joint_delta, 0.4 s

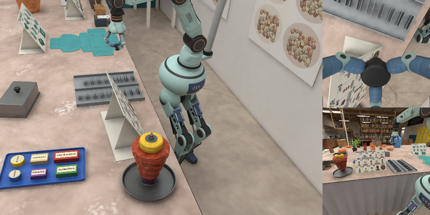R joints 100 27 74 10 81 -161, -77 -538 346, 1 0 -100, 50 86 0, 31, tips 0 -24 132, 20 11 132, -21 11 132. Torso joints 238. Base. Camera 1338 -1332 1060, -64 52 -56, 59 80 6

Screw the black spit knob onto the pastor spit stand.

R499501498499501501485t500504498i493495496m508496496 B612463500
